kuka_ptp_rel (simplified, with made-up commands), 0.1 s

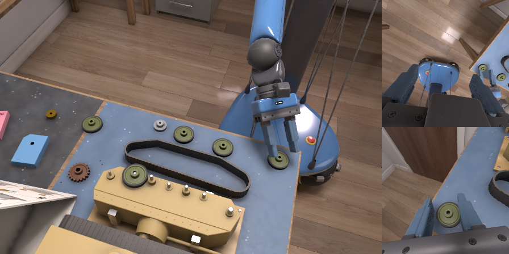R joints 12 -8 84 42 -33 126, 529 -231 50, 78 20 -60, 25 -97 1, 43. L joints -21 48 67 0 -115 21, 638 0 325, 0 0 -100, 0 -100 0, 94. Torso joints 817. Base. Camera 950 -485 684, -61 5 -79, 4 100 4

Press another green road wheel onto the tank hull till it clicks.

R: PTP_REL {A1 -0.11, A2 -0.03, A3 0.05, A4 -0.12, A5 0.06, A6 0.15}
L: PTP_REL {A1 0.03, A2 -0.05, A3 0.12, A4 0.01, A5 -0.05, A6 -0.02}
